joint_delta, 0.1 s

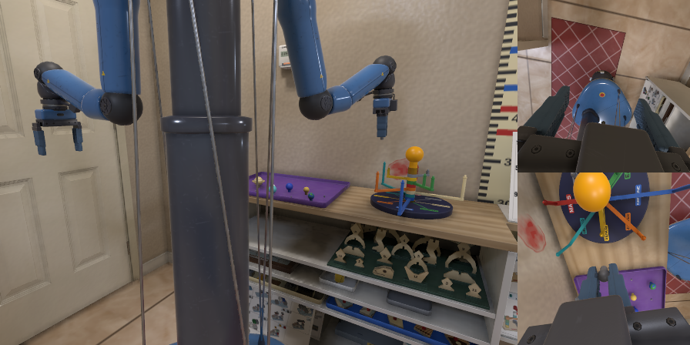R joints 68 10 109 1 -113 62, 246 -624 257, 4 -9 -99, -76 64 -9, 16. L joints 54 -5 119 1 -112 -3, 279 450 226, 2 2 -100, 76 -65 0, 94. Torso joints 808. Base. Camera -702 -29 339, 97 -15 -21, -15 -99 -1

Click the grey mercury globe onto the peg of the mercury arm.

R560589378498508404484 L500500500499500500500 B500500500
